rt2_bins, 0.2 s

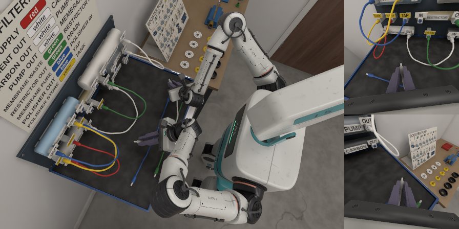R 455 -204 55, 49 -51 -71, -72 -70 0, 12. L 469 126 82, 66 26 -71, 37 -93 0, 12. Base. Camera 342 349 1030, 5 -38 -92, -93 -36 10

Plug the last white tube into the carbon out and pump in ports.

0 134 124 126 128 128 159 255 140 110 137 128 128 117 255 128 128 128
